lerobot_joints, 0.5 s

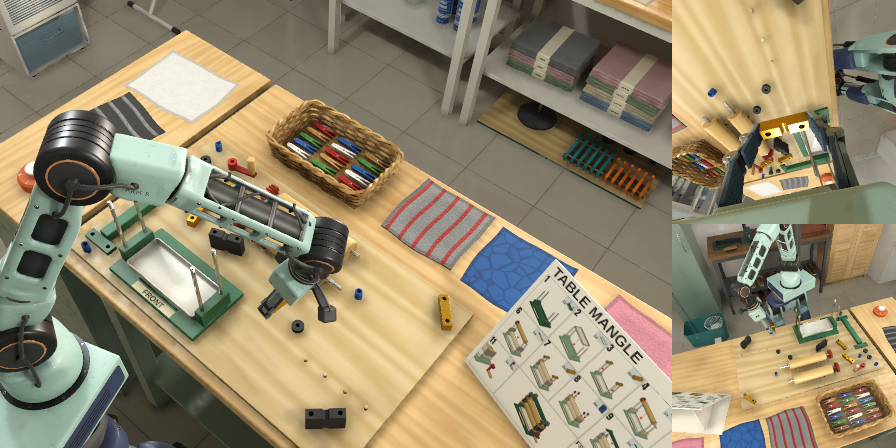R joints 44 25 -21 103 27 70 37, 309 -324 205, 16 32 -93, -92 40 -2, 75. Torso joints 415. Base. Camera -270 -619 1253, 58 20 -79, 37 -93 3
{"j1.pos": 43.8, "j2.pos": 24.5, "j3.pos": -20.9, "j4.pos": 103.0, "j5.pos": 26.8, "j6.pos": 69.8, "j7.pos": 36.5, "grip.pos": 55, "t1.pos": 414.6, "forward.pos": 0.0, "left.pos": 0.0, "turn_left.pos": 0.0}

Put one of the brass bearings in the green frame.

{"j1.pos": 35.0, "j2.pos": 8.4, "j3.pos": -19.1, "j4.pos": 116.9, "j5.pos": 22.2, "j6.pos": 69.1, "j7.pos": 44.4, "grip.pos": 47, "t1.pos": 414.6, "forward.pos": 0.1, "left.pos": 0.0, "turn_left.pos": 0.0}
